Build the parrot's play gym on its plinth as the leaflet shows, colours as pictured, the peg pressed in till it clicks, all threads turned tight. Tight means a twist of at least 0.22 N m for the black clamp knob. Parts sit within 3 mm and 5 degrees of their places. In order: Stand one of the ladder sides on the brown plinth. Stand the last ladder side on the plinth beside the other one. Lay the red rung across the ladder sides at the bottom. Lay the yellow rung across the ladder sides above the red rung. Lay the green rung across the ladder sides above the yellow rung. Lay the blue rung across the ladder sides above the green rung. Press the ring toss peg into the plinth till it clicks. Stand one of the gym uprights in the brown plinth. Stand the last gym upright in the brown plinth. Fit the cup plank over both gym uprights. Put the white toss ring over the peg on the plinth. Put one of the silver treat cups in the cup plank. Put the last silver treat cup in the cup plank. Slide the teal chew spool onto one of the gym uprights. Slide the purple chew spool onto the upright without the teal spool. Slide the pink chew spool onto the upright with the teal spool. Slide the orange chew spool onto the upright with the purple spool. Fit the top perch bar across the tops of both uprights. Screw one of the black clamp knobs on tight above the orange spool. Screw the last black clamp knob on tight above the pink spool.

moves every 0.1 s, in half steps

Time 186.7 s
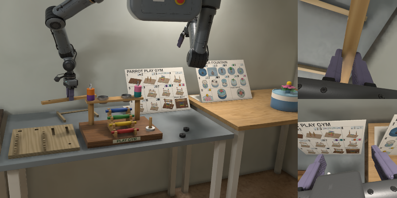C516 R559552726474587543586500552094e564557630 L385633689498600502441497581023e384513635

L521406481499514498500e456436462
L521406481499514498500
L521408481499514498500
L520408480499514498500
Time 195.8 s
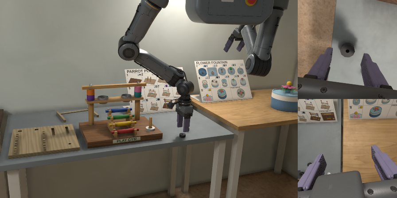C516 R623552685474587543585500552094e628557589 L550647609500600500463500593058e480543596

hold
hold
L501520502e508502509
L499540503
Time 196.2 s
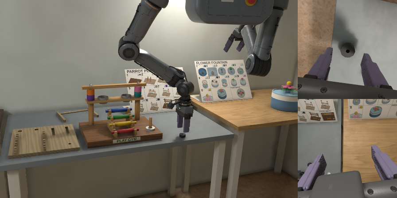C516 R623552685474587543585500552094e628557589 L550649609500600500463500593058e480543597

L501546504
L501542502
L500526500
hold
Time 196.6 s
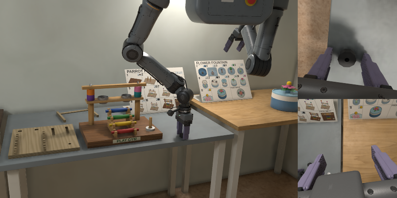C516 R623552685474587543585500552094e628557589 L550657609500600500463500593058e484545598

hold
L500500500500500500460
L502500499500500500460
L500500500500500500460
L500500500
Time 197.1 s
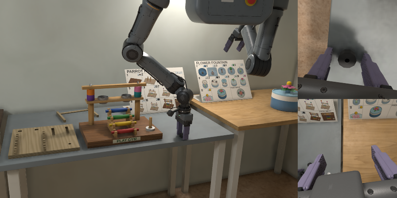C516 R623552685474587543585500552094e628557589 L550657609500600500463500593058e484545598

hold
L500500500500500500460
L500500500498500501468
hold
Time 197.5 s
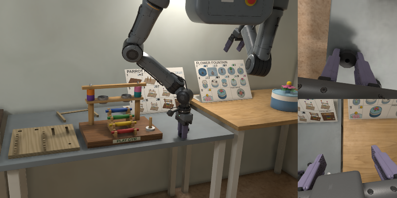C516 R623552685474587543585500552094e628557589 L550657609500600500463500593031e485545598

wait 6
L502500499
hold
hold
hold
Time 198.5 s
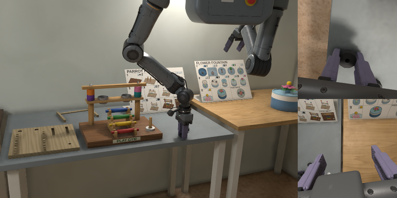C516 R623552685474587543585500552094e628557589 L550657609500600499463500593031e485545598

L496482501
L488462500500496500500
L464450504500482500500
L442446507500468500500e437472477
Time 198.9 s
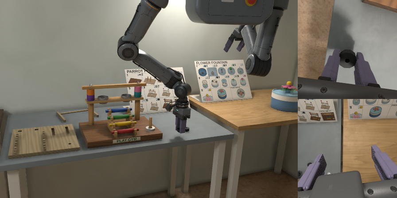C516 R623552685474587543585500552094e628557589 L545648610500600500455500589031e479543596

L429444508500464500500
L427442509500462500500
L429442508500462500500
L427444509500462500500
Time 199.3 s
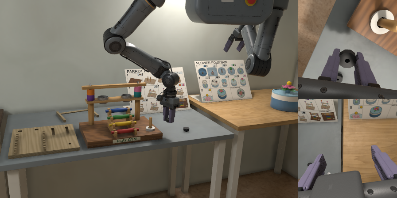C516 R623552685474587543585500552094e628557589 L529636612500600500431500573031e464535588

L426444510500462500500
L424442509498460501500
L428442506498460501500e453448478
L429444508500462500500e454444480
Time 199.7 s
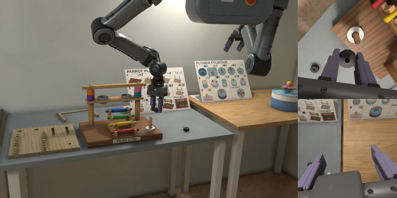C516 R623552685474587543585500552094e628557589 L513623614500600500413500549031e452524582

L427444509500462500500
L427444509500462500500
L427442509500462500500
L429442508498462501500
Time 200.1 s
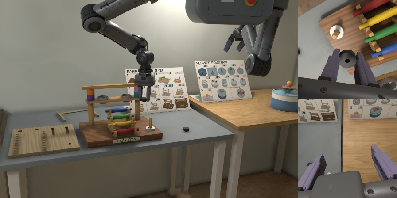C516 R623552685474587543585500552094e628557589 L499612615500600500403500525031e443511576

L427444509498464501500
L427444509500464500500
L428444506500462500500
L428444506500462500500
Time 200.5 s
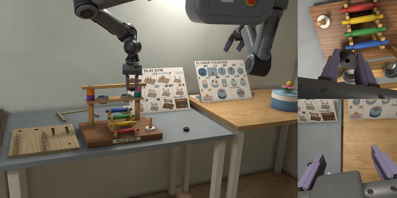C516 R623552685474587543585500552094e628557589 L481597617500600500400500493031e437497569

L430446510500462500500
L430452510500462500500
L432458509500462500500
L433460508500462500500
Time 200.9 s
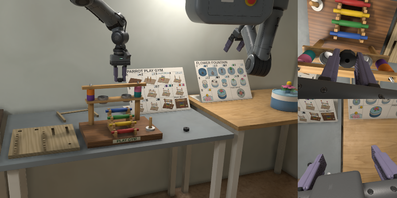C516 R623552685474587543585500552094e628557589 L466587619500600500407500464031e434485563

L424464509500464500500
L416468510500464500500
L409474511500464500500
L405484512500464500500
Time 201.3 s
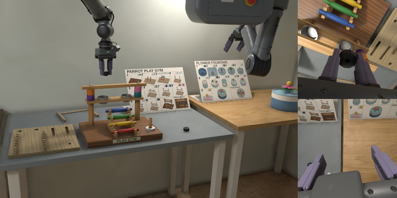C516 R623552685474587543585500552094e628557589 L447580622500600500420500440031e434477558

L405494512500462500500
L411500510500464500500
L437506505501474502500
L462512503501484502500
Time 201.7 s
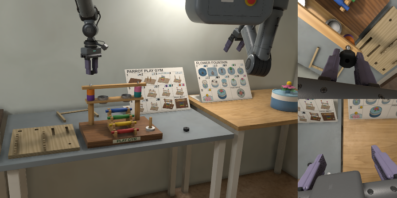C516 R622552685474587543585500552094e628557589 L431580623501600500435500424031e434477559

L484510501
hold
L500500500
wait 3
L500518500
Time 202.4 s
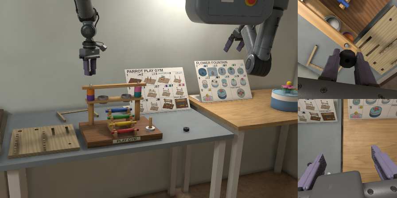C516 R623552685474587543585500552094e628557589 L429582624500600500438500422031e434478559

L501536502
L503546501
L500546500
L500538500
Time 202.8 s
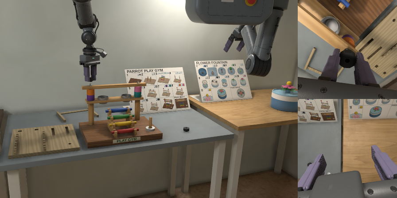C516 R623552685474587543585500552094e628557589 L429591624501600500438500422031e434483562

L500526500
L500514500
hold
hold
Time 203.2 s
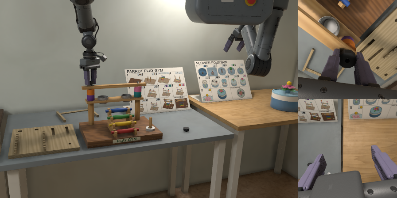C516 R623552685474587543585500552094e628557589 L429594624500600500438500422031e434484562

L502502499500544500500
L502502499500590500500
L502502499500608500500
L502502499500608500500
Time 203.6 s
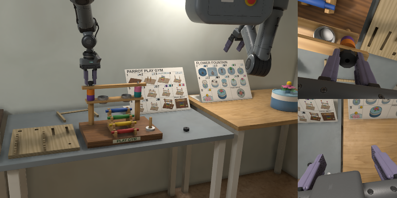C516 R623552685474587543585500552094e628557589 L429594624500600500406500465031e434484562

L502502499498608501500
L502502499498610501500
L500502500499610498500
L500502500499608498500
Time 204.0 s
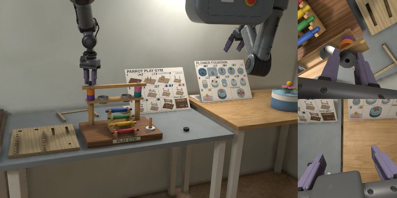C516 R623552685474587543585500552094e628557589 L429594624500600500411500545031e434485563

L502502499500608500500
L502502499500608500500
L502502499500608500500
L502502499500610500500
